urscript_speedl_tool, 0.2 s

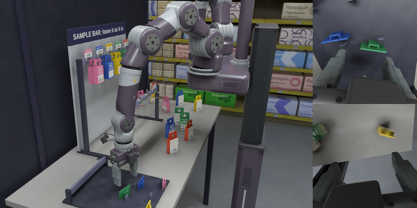R 239 401 1649, 0 100 0, 36 0 93, 94. L -106 602 864, 1 100 1, -66 2 -75, 69. Base. Camera 1480, 0 35 94, 100 -1 0

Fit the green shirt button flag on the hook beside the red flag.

speedl(in_tool([-0.001, -0.002, -0.001, 0.00, 0.00, 0.00]), a=5) # right
rq_move(0) # right
speedl(in_tool([0.028, 0.046, 0.034, 0.01, 0.01, -0.15]), a=5) # left
rq_move(68) # left
set_base([0.000, 0.000, 0.00])
